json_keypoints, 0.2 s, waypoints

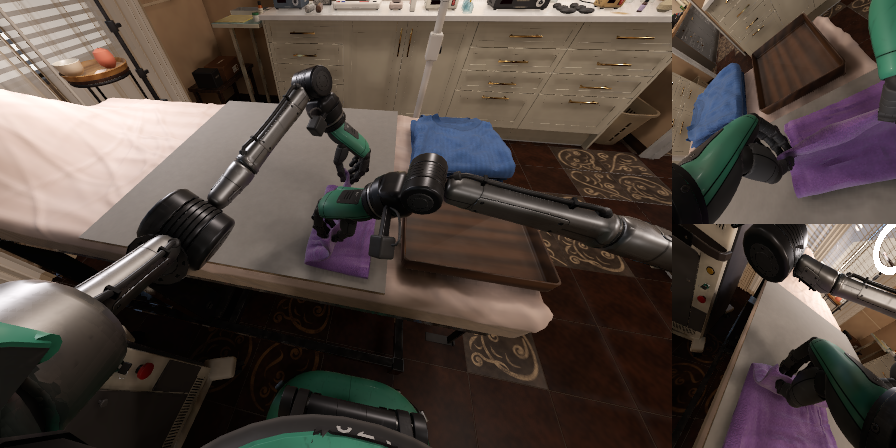R 410 79 874, 4 16 -99, 25 95 16, 4, tips 15 41 122, 20 59 125, 4 61 125, -13 57 123, -28 56 109. L 595 73 874, -4 17 -98, -15 97 18, 5, tips 16 -38 123, 21 -59 125, 4 -58 124, -13 -55 122, -28 -57 109. Base. Head 10 42. Camera 154 14 1248, 61 13 -78, 17 -98 -3
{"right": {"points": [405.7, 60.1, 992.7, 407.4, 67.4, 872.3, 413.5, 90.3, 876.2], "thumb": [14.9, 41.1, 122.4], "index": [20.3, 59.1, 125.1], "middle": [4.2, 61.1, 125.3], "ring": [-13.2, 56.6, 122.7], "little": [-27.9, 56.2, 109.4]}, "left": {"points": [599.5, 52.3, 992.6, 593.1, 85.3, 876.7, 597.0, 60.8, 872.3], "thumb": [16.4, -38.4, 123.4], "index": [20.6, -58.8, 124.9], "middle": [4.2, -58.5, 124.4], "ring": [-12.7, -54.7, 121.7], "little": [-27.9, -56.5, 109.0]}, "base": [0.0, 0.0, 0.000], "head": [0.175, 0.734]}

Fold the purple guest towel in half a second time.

{"right": {"points": [403.5, 36.2, 978.5, 406.8, 51.1, 859.0, 411.8, 70.0, 863.2], "thumb": [16.2, 51.3, 118.6], "index": [20.5, 50.5, 121.9], "middle": [4.4, 56.0, 123.1], "ring": [-12.8, 54.7, 122.0], "little": [-27.7, 56.0, 109.4]}, "left": {"points": [599.5, 28.9, 978.4, 593.1, 64.6, 863.6, 596.1, 45.3, 859.2], "thumb": [16.5, -52.0, 118.6], "index": [20.1, -50.4, 121.9], "middle": [4.4, -56.3, 123.5], "ring": [-12.7, -54.7, 121.6], "little": [-27.9, -56.4, 109.0]}, "base": [0.1, 0.0, 0.000]}
